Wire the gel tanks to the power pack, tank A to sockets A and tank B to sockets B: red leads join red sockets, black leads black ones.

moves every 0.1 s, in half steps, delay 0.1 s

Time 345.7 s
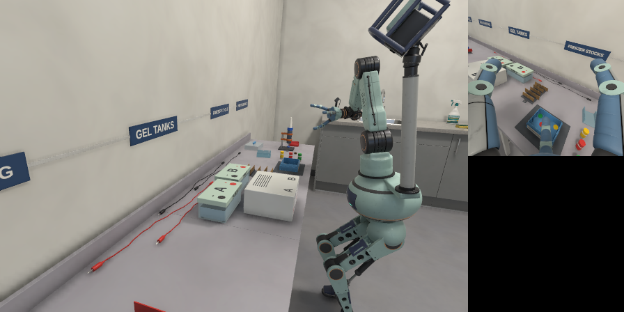C516 R625545641403507477481534592142t500418647i571541647m429541647e667478597

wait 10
B500498499
B500494497
B501489494
B501483490
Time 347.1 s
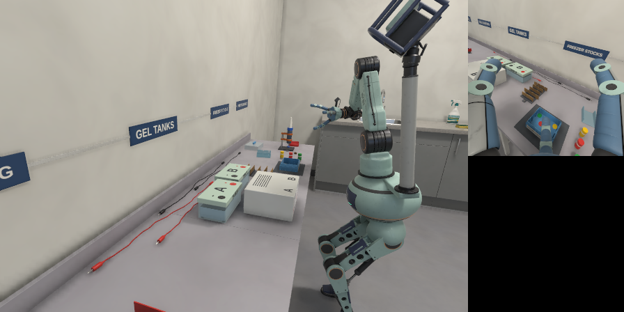C516 R626545642403507478481534592142t500418647i571541647m429541647e668478598

B501478487
B501473485
B502470484
B502468482
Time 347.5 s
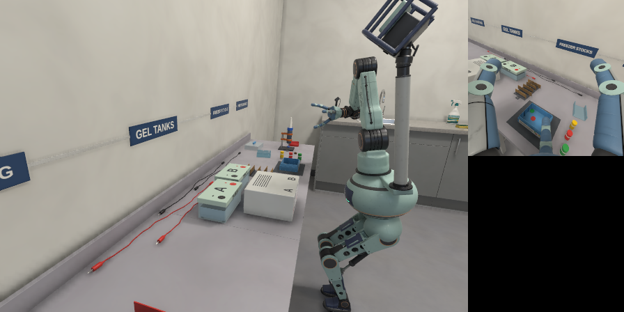C516 R630545654402507482485534593142t500418647i571541647m429541647e670478607

B501465480
B501464480
B502464480
B502466480
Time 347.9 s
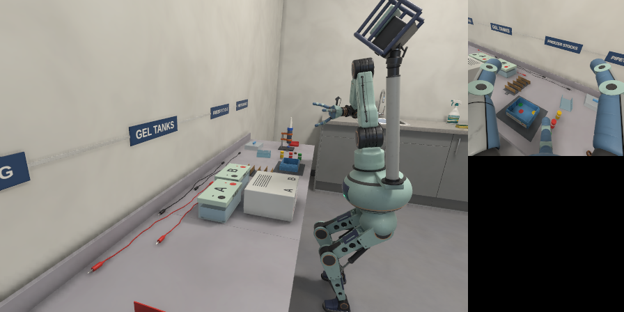C516 R637545672401507488491534594142t500418647i571541647m429541647e674478622

B501468481
B501469483
B501473485
B501477487
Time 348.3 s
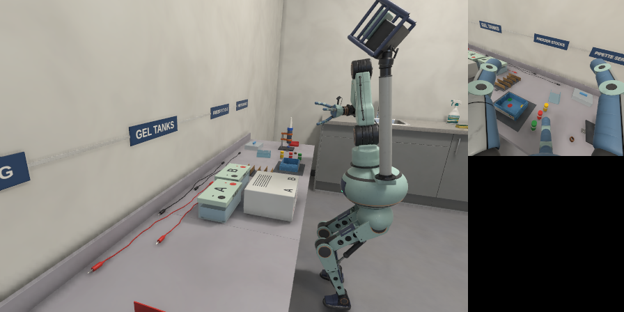C516 R645545689400507494496534594142t500418647i571541647m429541647e679478639

B501482490
B501488493
B501494496
hold
